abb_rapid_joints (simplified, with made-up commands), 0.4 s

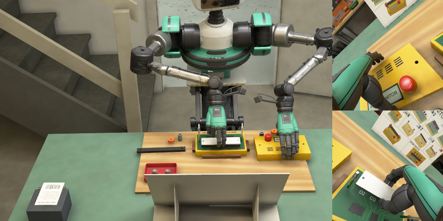R joints 103 24 -99 96 58 -72 79, 565 1 71, -1 0 -100, 100 1 -1, 37, tips 15 21 124, 23 72 125, 6 72 125, -10 42 56, -22 42 51. L joints 112 59 -117 107 58 -52 65, 565 237 36, 0 0 -100, -100 -3 0, 96, tips 15 30 113, 21 -123 113, 4 -124 114, -13 -124 110, -29 -119 91. Torso joints 233. Base. Camera 2077 -64 1151, -85 -8 -53, -6 100 -6
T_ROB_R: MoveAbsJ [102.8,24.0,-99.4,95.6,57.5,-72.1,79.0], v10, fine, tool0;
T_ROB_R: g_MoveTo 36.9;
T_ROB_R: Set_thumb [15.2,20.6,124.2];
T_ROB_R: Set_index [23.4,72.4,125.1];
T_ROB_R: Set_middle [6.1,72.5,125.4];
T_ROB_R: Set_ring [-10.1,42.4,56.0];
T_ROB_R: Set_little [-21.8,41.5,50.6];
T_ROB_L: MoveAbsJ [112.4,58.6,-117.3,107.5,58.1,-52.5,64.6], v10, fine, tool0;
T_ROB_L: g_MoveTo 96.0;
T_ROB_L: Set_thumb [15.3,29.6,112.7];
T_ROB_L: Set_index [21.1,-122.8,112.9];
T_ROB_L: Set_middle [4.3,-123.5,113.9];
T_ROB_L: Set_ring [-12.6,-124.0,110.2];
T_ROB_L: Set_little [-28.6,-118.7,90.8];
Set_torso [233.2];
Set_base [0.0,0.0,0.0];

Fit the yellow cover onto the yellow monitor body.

T_ROB_R: MoveAbsJ [102.7,24.0,-99.4,95.5,57.5,-72.1,79.0], v10, fine, tool0;
T_ROB_R: g_MoveTo 22.4;
T_ROB_R: Set_thumb [15.4,24.9,123.6];
T_ROB_R: Set_index [23.4,70.3,125.6];
T_ROB_R: Set_middle [6.1,69.4,124.8];
T_ROB_R: Set_ring [-10.2,42.6,55.8];
T_ROB_R: Set_little [-21.4,41.6,50.6];
T_ROB_L: MoveAbsJ [112.2,58.8,-117.4,107.5,57.8,-52.3,64.8], v10, fine, tool0;
T_ROB_L: Set_thumb [15.3,24.8,115.6];
T_ROB_L: Set_index [21.1,-117.8,116.9];
T_ROB_L: Set_middle [4.3,-118.5,117.9];
T_ROB_L: Set_ring [-12.6,-119.0,114.2];
T_ROB_L: Set_little [-28.6,-113.7,95.7];
Set_base [0.1,0.0,0.0];
